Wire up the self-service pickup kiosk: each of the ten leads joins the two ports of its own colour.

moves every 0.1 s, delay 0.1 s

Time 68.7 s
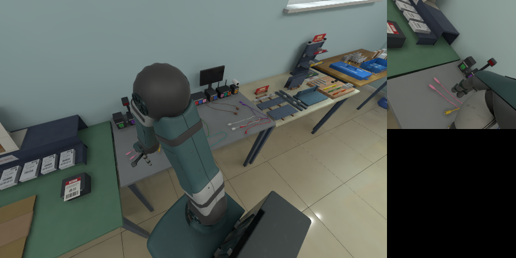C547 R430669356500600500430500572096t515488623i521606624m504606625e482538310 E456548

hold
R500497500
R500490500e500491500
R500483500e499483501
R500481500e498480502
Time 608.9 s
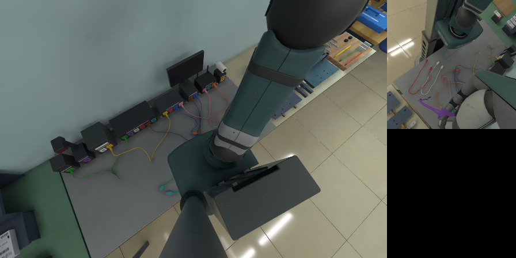C567 R575567383543584534438554443004t516534624i516559625m507545563e532530306 E476569

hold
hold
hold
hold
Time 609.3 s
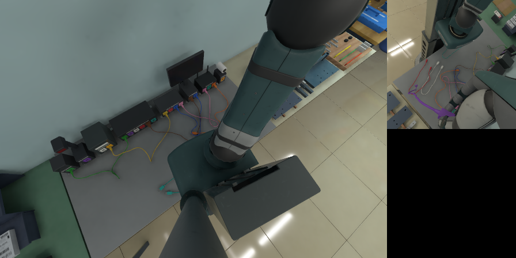C567 R575567383543584534438554443004t516534624i516559625m507545563e532530306 E476569

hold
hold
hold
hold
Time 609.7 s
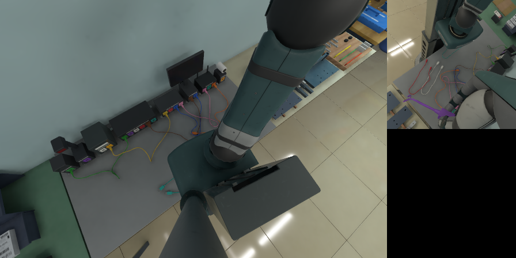C567 R575567383543584534438554443004t516534624i516559626m507545563e532530306 E476569

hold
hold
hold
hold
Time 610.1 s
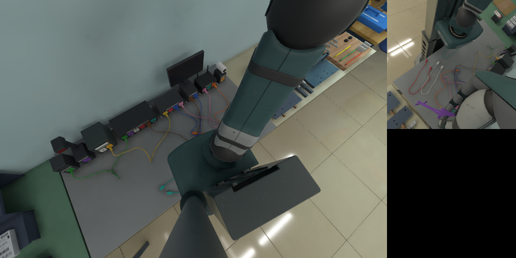C567 R575567383543584534438554443004t516534624i516559626m507545563e532530306 E476569

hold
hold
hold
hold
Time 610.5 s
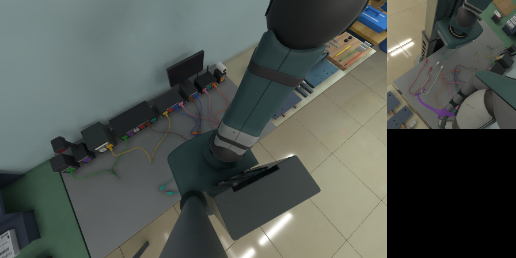C567 R575567383543584534438554443004t516534624i516559626m507545563e532530306 E476569

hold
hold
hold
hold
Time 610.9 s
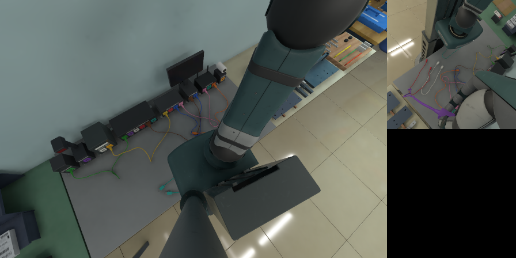C567 R575567383543584534438554443004t516534624i516559626m507545563e532530306 E476569

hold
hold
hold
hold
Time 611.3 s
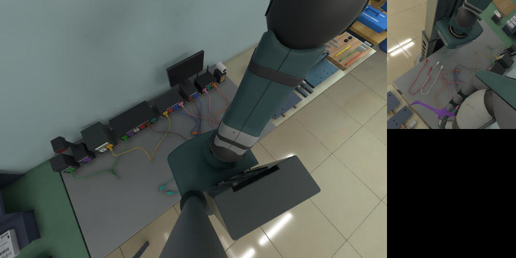C567 R575567383543584534438554443004t516534624i516559626m507545563e532530306 E476569

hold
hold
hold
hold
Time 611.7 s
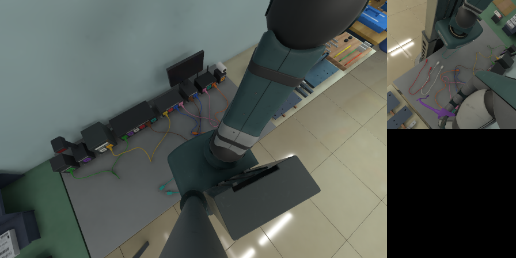C567 R575567383543584534438554443004t516534624i516559626m507545563e532530306 E476569

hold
Rt501519493
hold
hold
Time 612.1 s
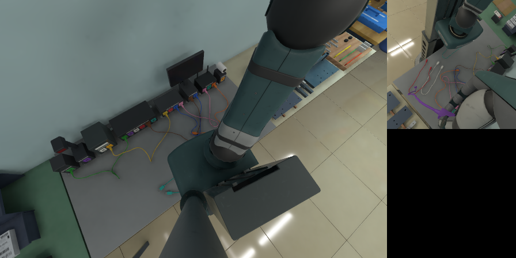C567 R575567383543584534438554443004t516534624i516559626m507545563e532530306 E476569

hold
hold
hold
hold
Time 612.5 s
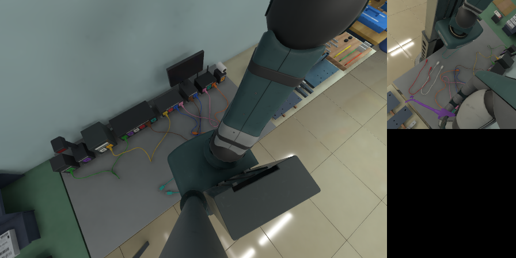C567 R575567383543584534438554443004t515534624i516559626m507545563e532530306 E476569

hold
hold
hold
hold
